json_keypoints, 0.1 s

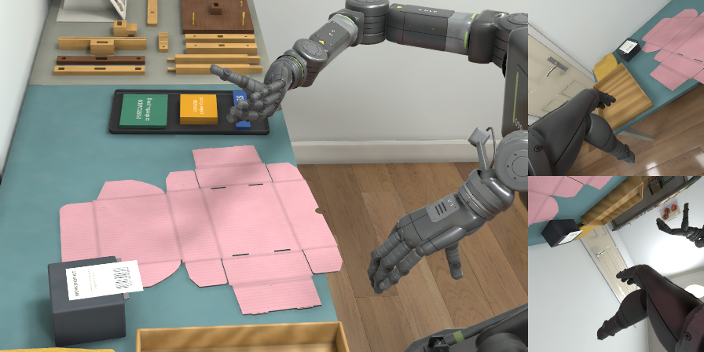R 664 -4 1067, 91 28 29, -21 94 -25, 96, tips 15 -12 123, 21 106 124, 4 106 125, -13 107 122, -28 104 102. L 421 393 990, 0 0 -100, -100 0 0, 96, tips 15 12 123, 21 -106 124, 4 -106 125, -13 -107 122, -28 -104 102. Base. Camera 768 1247 1722, -12 -83 -55, -99 11 5
{"right": {"points": [554.2, -38.4, 1031.5, 675.9, -59.2, 1081.5, 651.4, 50.4, 1052.2], "thumb": [15.0, -12.1, 123.1], "index": [21.1, 105.7, 124.2], "middle": [4.0, 106.3, 125.3], "ring": [-12.5, 106.7, 121.6], "little": [-28.2, 104.4, 102.2]}, "left": {"points": [421.6, 393.3, 1109.5, 363.3, 393.0, 989.7, 479.3, 393.0, 989.4], "thumb": [15.0, 12.0, 123.1], "index": [21.1, -105.7, 124.2], "middle": [4.0, -106.2, 125.3], "ring": [-12.6, -106.9, 121.5], "little": [-28.2, -104.4, 102.2]}, "base": [0.0, 0.0, 0.000]}

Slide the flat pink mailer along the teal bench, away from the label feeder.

{"right": {"points": [571.9, -34.3, 1045.7, 695.6, -83.9, 1042.2, 687.7, 31.4, 1051.9], "thumb": [14.9, -12.0, 123.1], "ring": [-12.6, 106.7, 121.6]}, "left": {"points": [421.7, 393.1, 1109.5, 363.3, 392.8, 989.7, 479.3, 392.8, 989.3]}, "base": [0.1, 0.0, 0.000]}
